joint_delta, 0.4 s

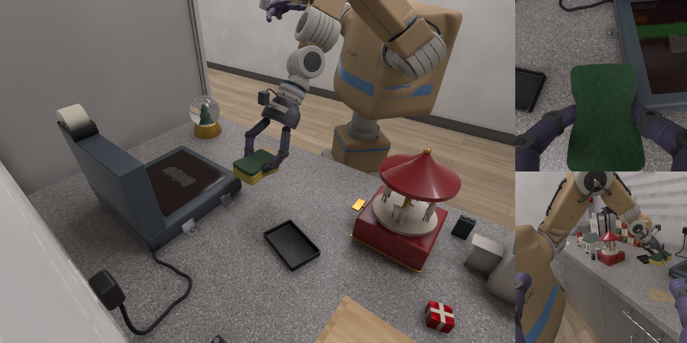R joints 122 58 -113 118 12 45 -156, 309 -76 311, -21 97 -9, 97 20 -14, 126, tips 0 -74 146, 0 74 147. L joints 140 -17 137 119 21 -6 -56, 461 484 98, 49 43 -76, 67 -74 1, 42, tips 0 33 147, 0 -26 148. Torso joints 449. Camera 483 993 455, -3 -80 -60, -100 7 -4

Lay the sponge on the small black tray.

R501500501500500500501500 L466504495436417609659485t500495499i500508499
